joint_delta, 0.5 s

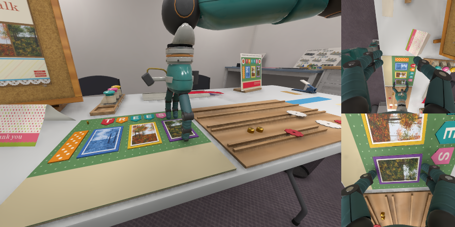R joints 103 58 -78 116 85 -82 81, 442 -109 783, 0 0 -100, 100 1 0, 97, tips 0 -57 145, 12 57 147, -12 57 147. L joints 154 97 -99 118 -60 99 52, 399 294 1045, 1 0 -100, 100 0 1, 67, tips 0 43 146, 12 -41 146, -12 -41 146. Torso joints 374. Base. Head -14 24. Camera 184 -23 931, 89 -23 -41, -25 -97 0

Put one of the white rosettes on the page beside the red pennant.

R520544527523542476482475t500511500i500487500m500487500 L500500500501500500501501t500500500i500500500m500500500
